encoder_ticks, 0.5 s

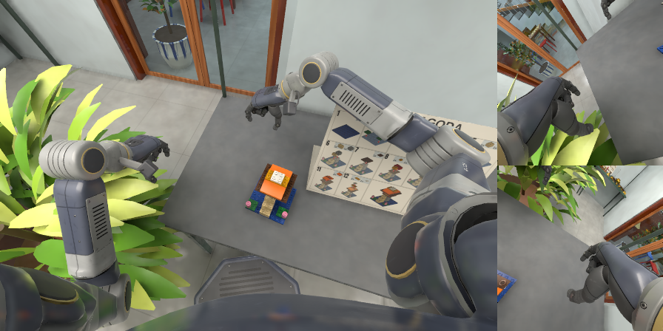R joints 42 69 -79 84 81 -63 -24, 543 -104 147, 1 0 -100, 50 86 1, 47, tips 15 5 123, 15 89 124, 7 44 74, -10 40 66, -22 40 58. L joints 57 19 -52 123 28 -96 -9, 423 201 143, 1 -1 -100, -94 34 -2, 47, tips 15 -4 125, 15 -89 125, 6 -43 74, -10 -40 66, -22 -39 59. Torso joints 538. Base. Camera 101 -8 643, 51 -6 -86, -12 -99 0
2521,2828,1151,3004,2972,1329,1780,47,15,5,123,15,89,124,7,44,74,-10,40,66,-22,40,58,2698,2260,1456,3451,2367,958,1945,47,15,-4,125,15,-89,125,6,-43,74,-10,-40,66,-22,-39,59,538,0,0,2048

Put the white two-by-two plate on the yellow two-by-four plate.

2493,2828,1161,2953,2975,1341,1749,47,15,5,123,15,90,124,7,44,74,-10,40,65,-21,39,60,2698,2261,1457,3451,2367,958,1945,47,15,-4,125,15,-89,125,6,-43,74,-10,-40,66,-21,-39,59,537,0,0,2048
